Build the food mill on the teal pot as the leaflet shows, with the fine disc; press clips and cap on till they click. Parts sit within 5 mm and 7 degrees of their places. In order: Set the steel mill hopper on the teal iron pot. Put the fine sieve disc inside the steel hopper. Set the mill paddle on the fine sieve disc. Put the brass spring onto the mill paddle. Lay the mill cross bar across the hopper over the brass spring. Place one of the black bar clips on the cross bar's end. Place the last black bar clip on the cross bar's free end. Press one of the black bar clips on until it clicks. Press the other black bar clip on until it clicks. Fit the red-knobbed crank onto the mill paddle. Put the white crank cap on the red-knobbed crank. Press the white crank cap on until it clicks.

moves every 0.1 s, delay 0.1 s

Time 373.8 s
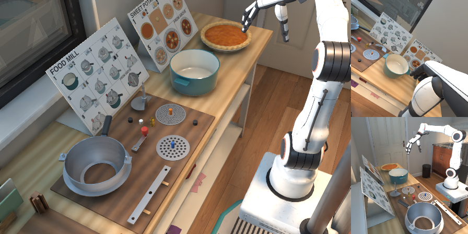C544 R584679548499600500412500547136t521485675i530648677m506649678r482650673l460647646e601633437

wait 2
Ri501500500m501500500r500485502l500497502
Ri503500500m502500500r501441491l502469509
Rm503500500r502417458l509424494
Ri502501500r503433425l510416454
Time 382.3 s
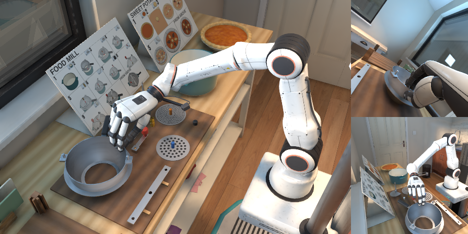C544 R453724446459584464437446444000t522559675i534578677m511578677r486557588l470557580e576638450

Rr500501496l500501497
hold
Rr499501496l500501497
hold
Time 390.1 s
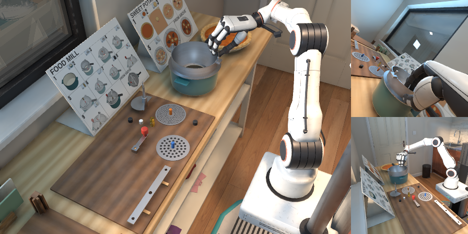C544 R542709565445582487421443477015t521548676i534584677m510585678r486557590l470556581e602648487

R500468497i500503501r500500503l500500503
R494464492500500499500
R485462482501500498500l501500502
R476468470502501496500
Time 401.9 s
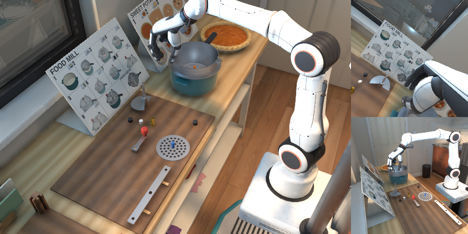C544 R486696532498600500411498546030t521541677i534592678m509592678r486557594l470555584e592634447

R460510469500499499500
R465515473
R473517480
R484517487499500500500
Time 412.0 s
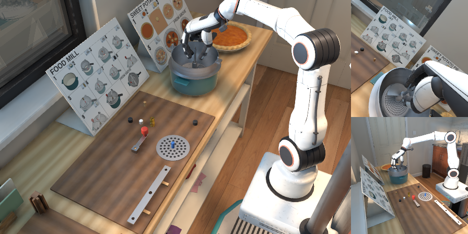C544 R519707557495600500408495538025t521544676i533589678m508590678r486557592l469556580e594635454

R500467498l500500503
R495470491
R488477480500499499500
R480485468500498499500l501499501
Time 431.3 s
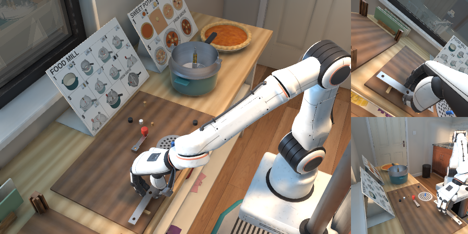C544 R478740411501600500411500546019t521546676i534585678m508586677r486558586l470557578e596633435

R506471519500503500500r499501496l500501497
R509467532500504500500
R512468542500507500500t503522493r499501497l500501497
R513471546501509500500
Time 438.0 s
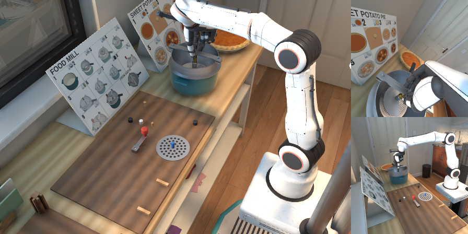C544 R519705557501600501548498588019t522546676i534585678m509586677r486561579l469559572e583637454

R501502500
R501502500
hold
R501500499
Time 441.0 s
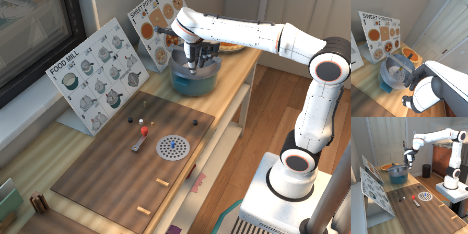C544 R518698516501600502540498592026t521543677i533590678m509590678r486557593l470555584e600633438

R499530458498496500500
R499534462498496500500
R499538464498496500500
R500541470498497500500
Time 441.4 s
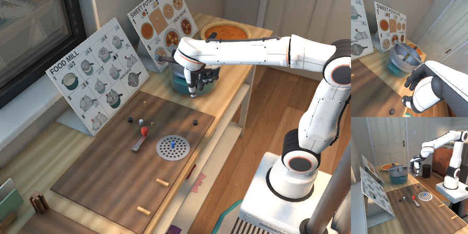C544 R518712499501600501535499594026t521543677i533590678m509591678r486557593l470555584e607633435

R500540478498498500500
R500535486
R500526493498499500500
R501516498
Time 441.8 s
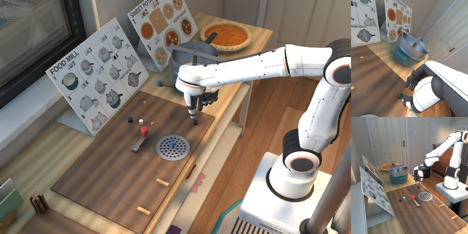C544 R517729490501600500532500595026t521543677i533590678m509591678r486557593l470555584e607633436

R501506500
R500500500500500501500
hold
hold
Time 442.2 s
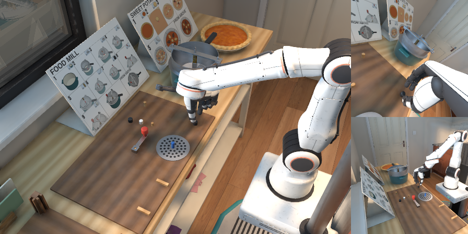C544 R517731490501600499532500595026t521543677i533590678m509591678r486557593l470555584e606633436

R501509502
R502519503
R502521502
R501516501t500503500i500497500m500498500
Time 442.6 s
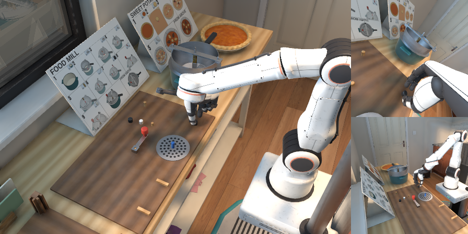C544 R518737490501600499532500595026t521543677i533590678m509591678r486557593l470555584e605633436

R501510500t500506500i500494500m500495500
R501505500i500494500
Rt500505500i500494500m500495500
Rt500505500i500494500m500495500
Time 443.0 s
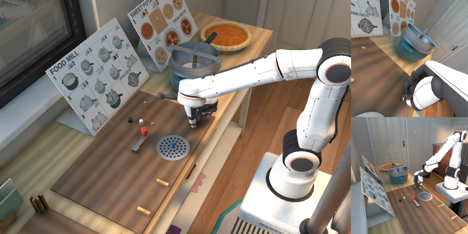C544 R518741490501600499532500595016t521548677i533584678m509586678r486557593l470555584e603633437

Rt500505499i500494499m500495500
Rt500500499i500499499m500495500
Rt501505498i499497499m499499499
Rt501510497i499496498m499499498r499501497l501501497
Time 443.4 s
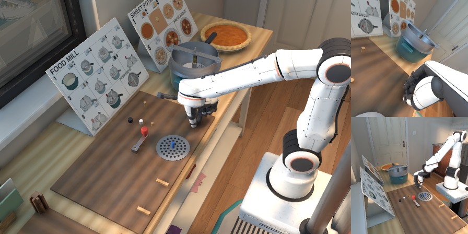C544 R518740490501600499532500595012t521548677i534581678m509581678r486557593l470555584e603633437

Ri499495499r500500496l501501496
Rm500498499r500500496
Rm500497499r500500496l501501496
Rr500500496
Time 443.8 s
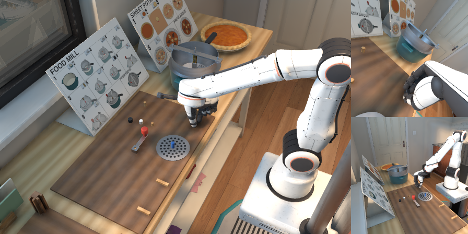C544 R518741490501600499532500595010t521551676i534581679m509583677r486557589l470556580e603633437

R500498500i499495498m500496499r500501496l500501497
R500490501r500501496l500501497
R500480502t501508498i499495498r499501496l500501497
R499467507r499501496l500501497
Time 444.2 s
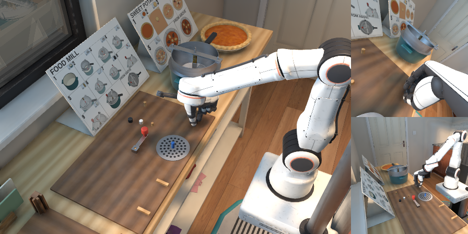C544 R517738490501600499532500595009t521551676i534580678m509582678r486558584l470558576e603633436

R498458513t501509498l500501497
R496454521t501510497i499495498m500496498r500502498
R493457526i499494498
R491460533t501510497r500502499
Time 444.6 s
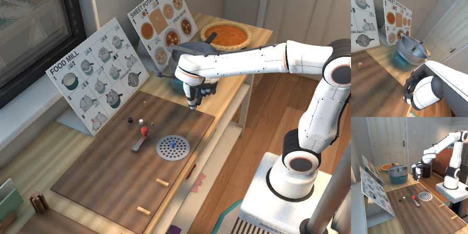C544 R516720497500600499531501595009t521551676i534580678m509582678r486559580l469559573e606633435

R490465537
R490469540
R489472543
R488476544
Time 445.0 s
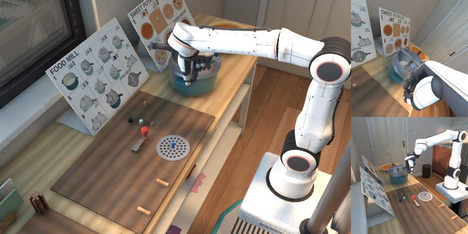C544 R511705513501600498531502595009t521551676i534580678m509582678r486561580l469559572e600633438

R488478546
R488481547
R487483549
R487487549
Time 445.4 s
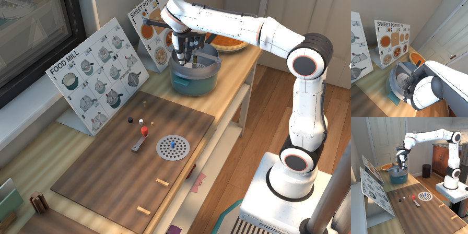C544 R506695534501600498531502595009t521551676i534580678m509582678r486561580l469559572e588634445

R487490548
R487492549
R487496549
R488503544
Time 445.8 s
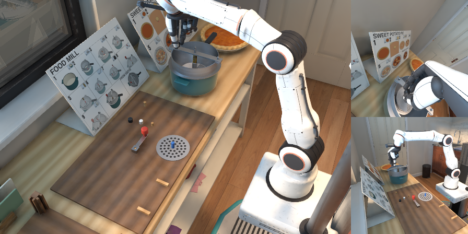C544 R500691555501600498531502595009t521551676i534580678m509582678r486561580l469559572e575640458

R490508538
R494512524
R497514509
R499509501
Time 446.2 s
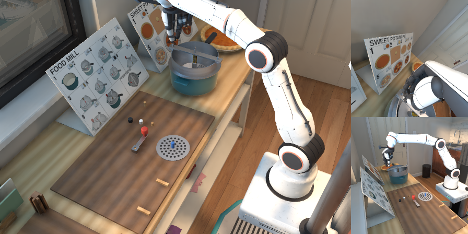C544 R496695569501600498531502595009t521551676i534580678m509582678r486561580l469559572e566647469

hold
hold
hold
R500500499
R499501498501500499500
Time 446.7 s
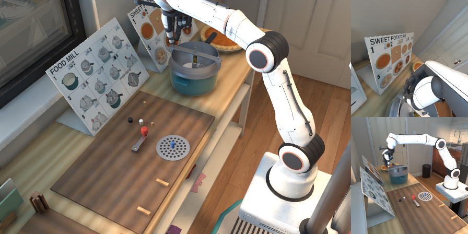C544 R496697569500600499531501595009t521551676i534580678m509582678r486561580l469559572e566647468

R499503498502500499500
R499504498
R500502498501500500500
R500502499
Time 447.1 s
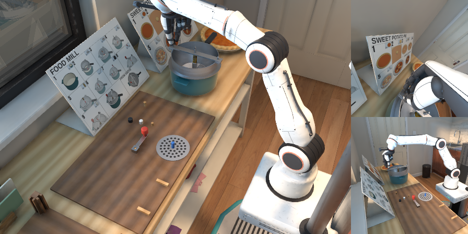C544 R495698569501600501531499595009t521551676i534580678m509582678r486561580l469559572e566646468

R501502499
R501502499
R501502499
R500504499
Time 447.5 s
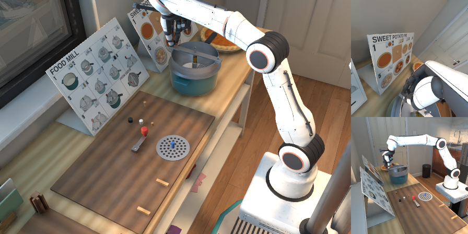C544 R495700569502600501531498595009t521551676i534580678m509582677r486561580l469559572e566646467

R501504499
R501503499
R501502500t501506499i499495499
R500501500
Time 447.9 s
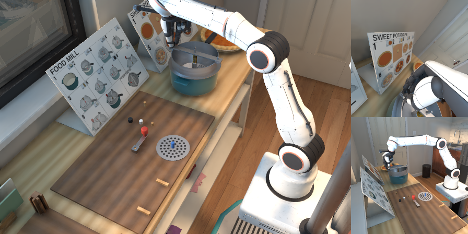C544 R495701569502600501531498595009t521551676i534580678m509582678r486561580l469559572e566646467

hold
Rt501509497
Rt502510497i498495498
R501500499t501507498i499496499m500497499
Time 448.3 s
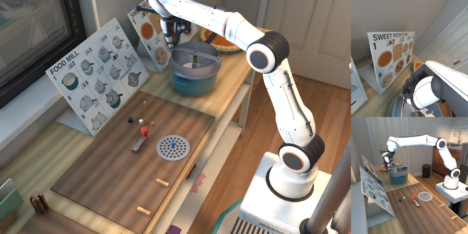C544 R495702569502600501531498595009t521551677i534579678m509582677r486561580l469559572e566646467

Rt500502500i500499500m500499500
R501500499t500499500i501500500m500501500
Rt500498500i500501500m500501500
Rt500498500i500502500m500502500
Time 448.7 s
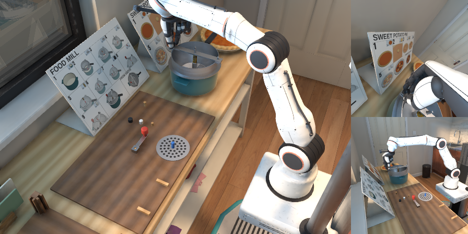C544 R495702569502600501531498595011t521550677i535580679m509583678r486561580l469559572e566646467

Rt500497500i499503500m500502500
Rt500497500i500504500m500503500
Ri500504500
Rm500501500
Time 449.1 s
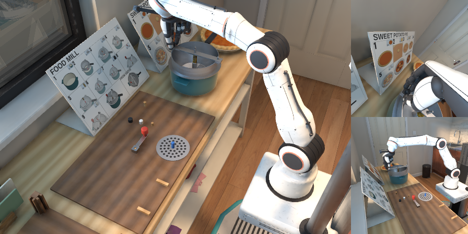C544 R495702568502600501531498595018t520546677i534584679m509586678r486561580l469559572e566646467

Rt501500500i500502500m500499500r500499502l501497503
R501497499t501498500i500504500m500501500r500497509l501497508
R500490497t501497500i500505500m500503500r500498506l501497508
R497482493r500499503l500499503
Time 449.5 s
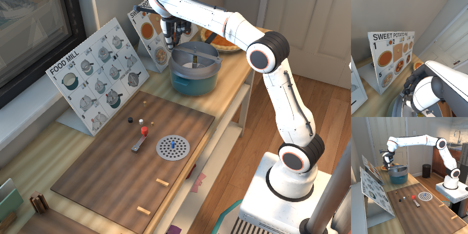C544 R495701568502600501531498595021t521545677i534588678m509587678r486558586l470556578e566646467

R489481479m500502500r500500503l500500502
R482486466l501500503
R477494456r500500503
R475502453r500500503l501500503
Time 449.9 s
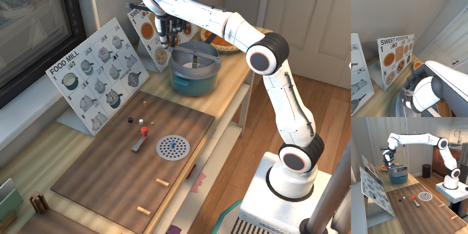C544 R489695558501600502531498595026t521543677i534590679m509590678r486558590l470555582e566645464

R474509452499500500500r500500503l500500502
R475512453
R476515454r500499502
R476517455
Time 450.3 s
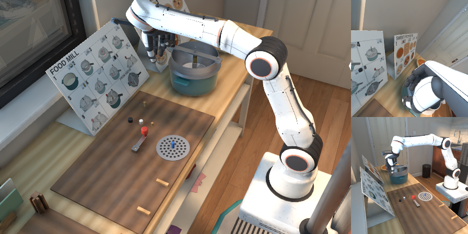C544 R478699538501600502532498595026t521543677i534590679m509590678r486558593l470555585e563644457

R475519455
R476520456498500501500
R477522456
R478525458
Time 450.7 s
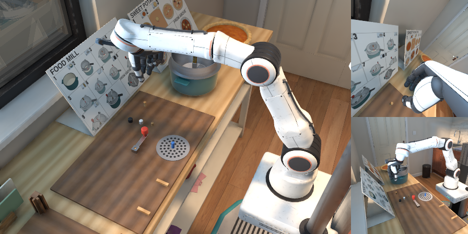C544 R467707518501600501532499595026t521543677i534590679m509590678r486557594l470555585e559645452

R478528459
R479530461
R483532466499499501500
R486533472
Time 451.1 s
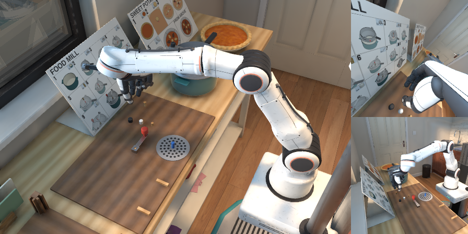C544 R457720501501600501532499595026t521543677i534590679m509590678r486557594l470555585e552649447

R492527483
R497520492
R500510498
hold
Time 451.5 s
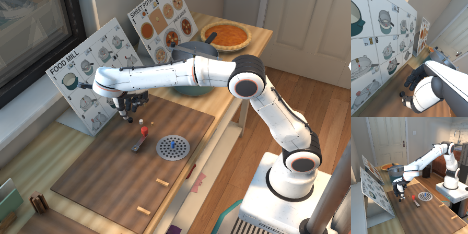C544 R453732494501600501531499595026t521543677i534590679m509590678r486557594l470555585e548651445

R501498501499500500500
hold
hold
hold
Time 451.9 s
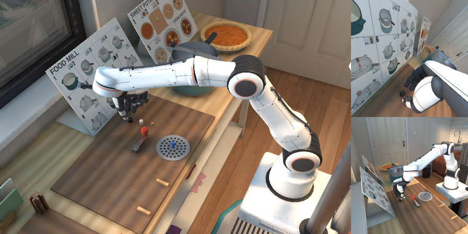C544 R453731494501600500531500595026t521543677i534590679m509590678r486557594l470555585e548651445

hold
hold
R502499501
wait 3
R501508502
R501516503
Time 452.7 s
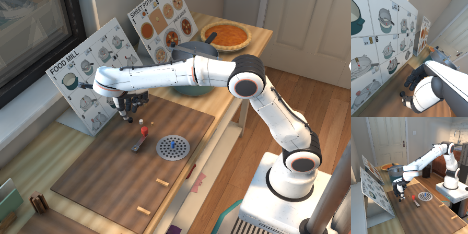C544 R453731494501600500531500595026t521543677i534590679m509590678r486557594l470555585e548651445

R501519502
R501514501t500503500i499495499m500497500
R502509500t500505500i499493499m500495500
R501504500t500505500i500494500m500495500
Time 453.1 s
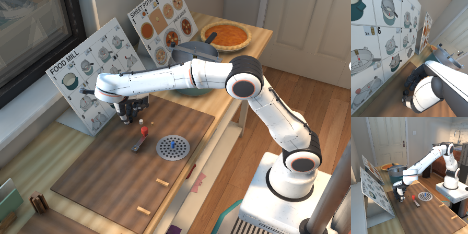C544 R453739495501600500531500595024t521544677i534589678m509589678r486557594l470555585e547652446

Rt500505500i500496500m500495500
Rt500504500i500495500m500495500
Rt500505500i500495500m500495500
Rt499500500i500498500m500501500
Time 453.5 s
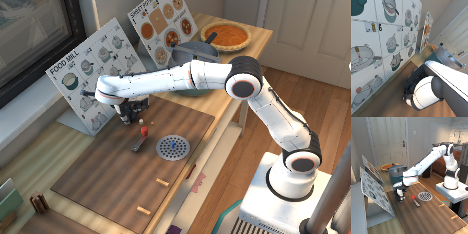C544 R453740495501600500531500595012t522549677i534582678m509583678r486557594l470555585e546653446

Rt500505498m500498499r500500499
Rt501509497i499498499m500496498r500501496l501501497
Rt501510497r500500496l501501496
Ri499496498r500500496
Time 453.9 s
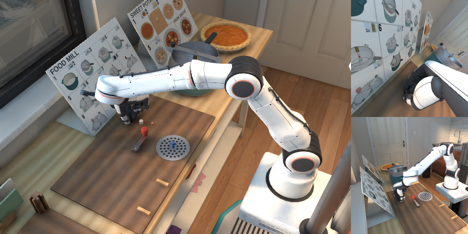C544 R453740495501600500531500595010t522550677i534581678m509583678r486557592l470556584e547653446

Rm499495498r499500496l501501496
Rt501509498r499500496
R502497501i499496499r500501496l500501497
R504489502m500495498r500501496l500501497
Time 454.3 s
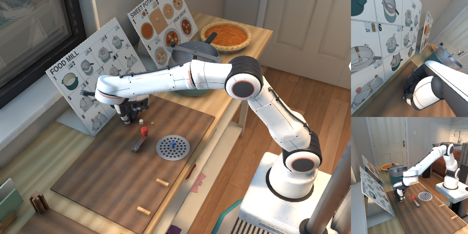C544 R453740495501600500531500595010t522551676i534581678m508582678r486557587l470557578e546653446

R507480503
R516470508r500501496l500501497
R525464515
R533463520499501500500i499495498r499501497l500501497
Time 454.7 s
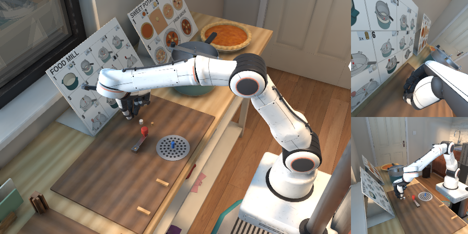C544 R456732496501600500531500595009t522551677i533581678m509582678r486558582l469558575e551649446

R537466521499502500500t501510497r499502498
R538469522500502500500
R539470523501503499500r500502499
R541472524501503499500m500494498
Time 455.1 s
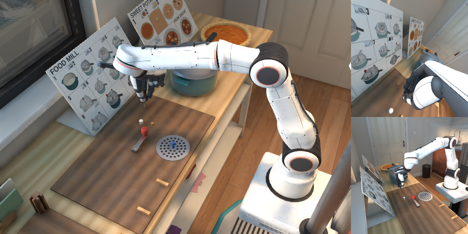C544 R471718505499600499533501594009t522551677i533581678m509582678r486560579l469559572e565642447

R542474524500503499500
R542475524500504499500
R543476524500504499500
R544477525501504499500
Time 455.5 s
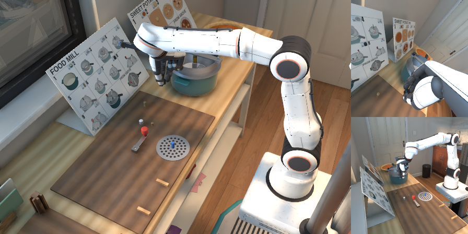C544 R489706515499600499537501593009t522551677i533581678m509582678r486561579l469559572e578637446

R544478525501504499500
R544480525500504499500
R544481525500503499500
R545483526501503499500
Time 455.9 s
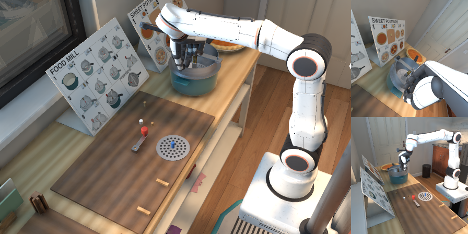C544 R508697526499600499542502591009t522551677i533581678m509582678r486561579l469559572e589634444

R545485526501503499500
R546488527
R546491527501502499500
R540500523501502499500
